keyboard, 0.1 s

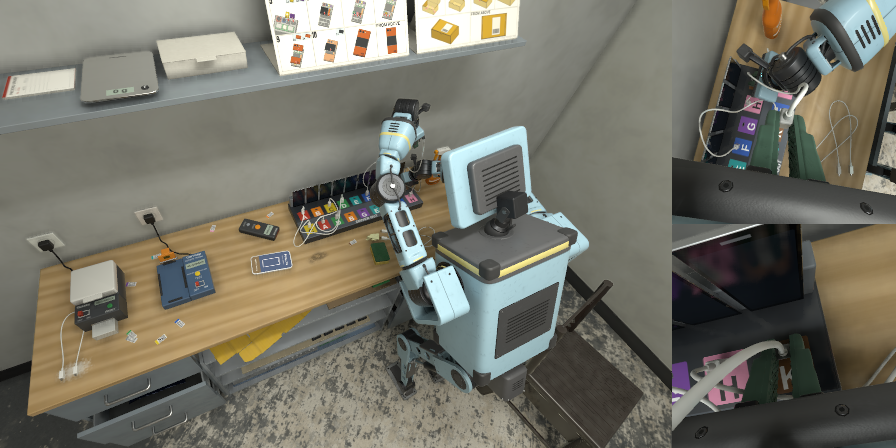R 411 1171 1211, -22 85 48, 92 1 40, 13. L 365 830 1077, 38 88 26, 45 7 -89, 10. Base. Camera 2036, 5 78 62, 100 -6 0

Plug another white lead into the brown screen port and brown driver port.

R> f7 x13 L> x10
